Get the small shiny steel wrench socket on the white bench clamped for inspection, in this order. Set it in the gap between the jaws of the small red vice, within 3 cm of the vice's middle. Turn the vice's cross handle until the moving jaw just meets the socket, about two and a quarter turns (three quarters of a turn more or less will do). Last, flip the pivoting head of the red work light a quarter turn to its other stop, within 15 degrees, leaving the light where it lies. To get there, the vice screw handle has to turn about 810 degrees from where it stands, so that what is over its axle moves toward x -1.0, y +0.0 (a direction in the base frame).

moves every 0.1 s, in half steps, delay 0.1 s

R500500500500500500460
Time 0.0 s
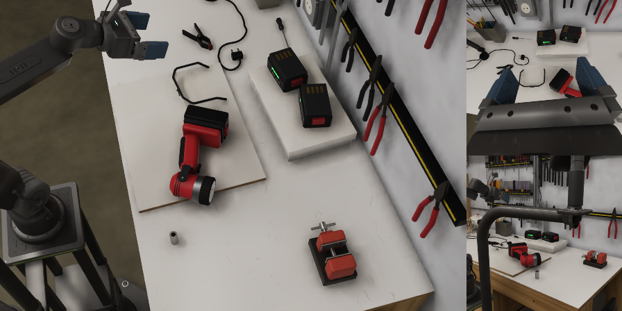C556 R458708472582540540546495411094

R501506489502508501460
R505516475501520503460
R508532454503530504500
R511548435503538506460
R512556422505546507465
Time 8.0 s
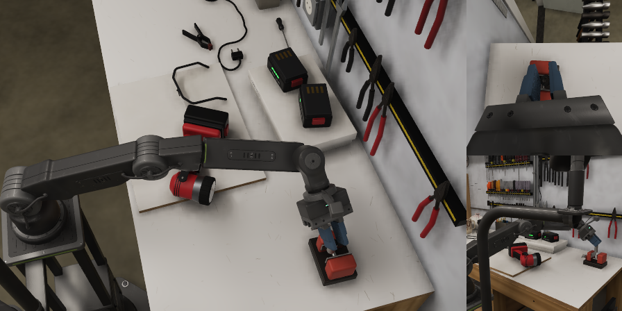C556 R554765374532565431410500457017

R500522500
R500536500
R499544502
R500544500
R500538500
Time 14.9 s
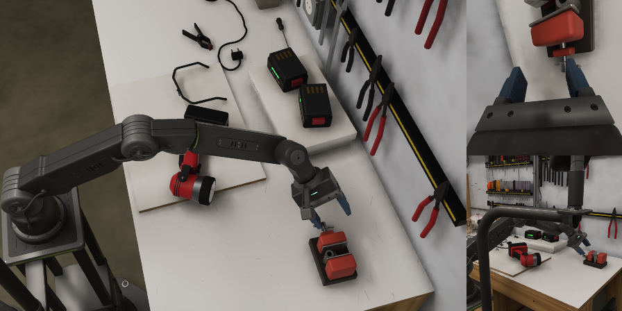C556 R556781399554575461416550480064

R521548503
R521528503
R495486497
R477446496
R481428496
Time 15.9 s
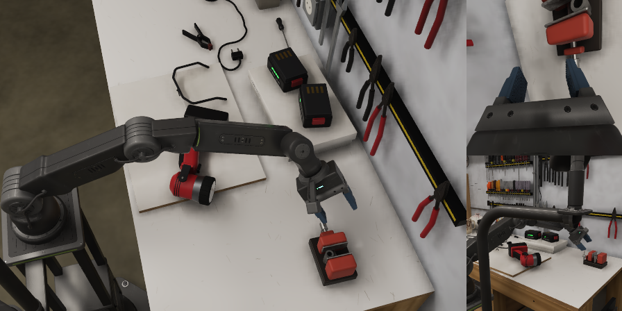C556 R561774399554575461416550481064

R497524498
R470510492
R460512489
R460522489
R472534493
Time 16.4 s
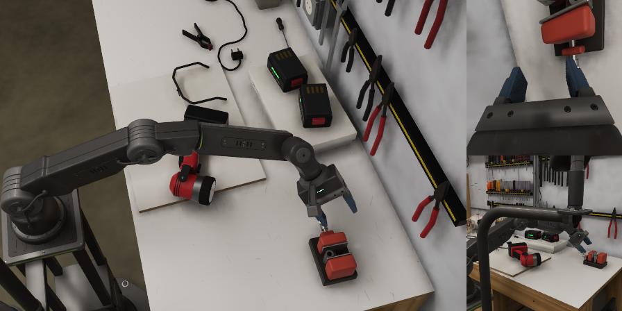C556 R558780399554575461416550480064

R486542497
R508546502
R525544505
R512512502
R484470496
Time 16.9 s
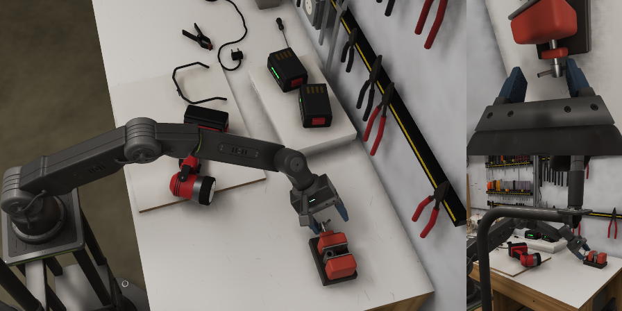C556 R558789399553575461416550481065

R476436493
R489428496
R518438505
R544456511
R550490512
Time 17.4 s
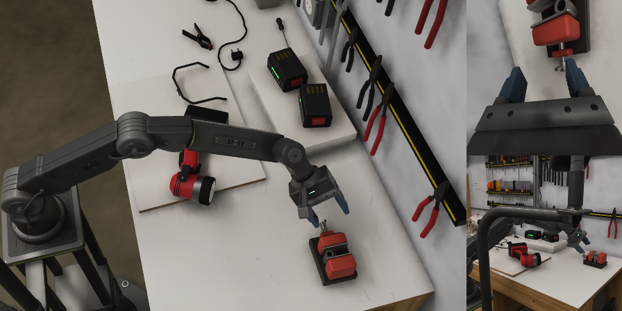C556 R556776398554575461416550481064

R542522510
R516530504
R484518496
R464508491
R458516490
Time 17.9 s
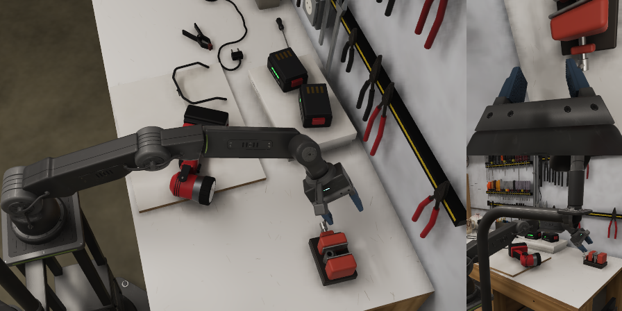C556 R562778400554575461416550480064

R464528491
R476538493
R492542498
R512540502
R523534504
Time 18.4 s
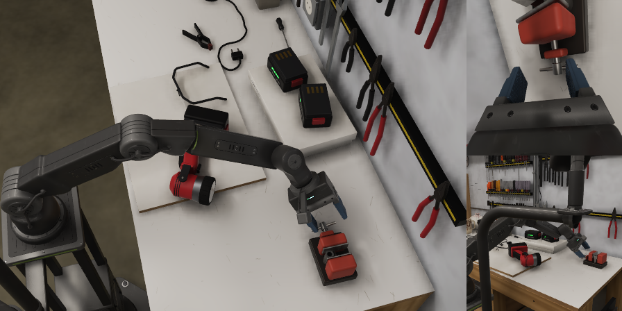C556 R556786399554575461416550481064

R517520503
hold
R502500501
hold
hold
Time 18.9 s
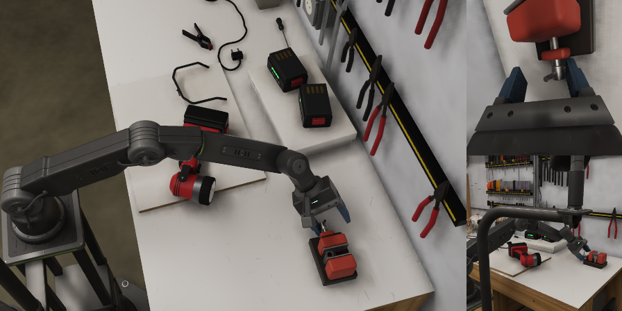C556 R558790399553575461416550481064

hold
R486476497
R468454496500500500530
R446440506499498502500
R428444522498492503500
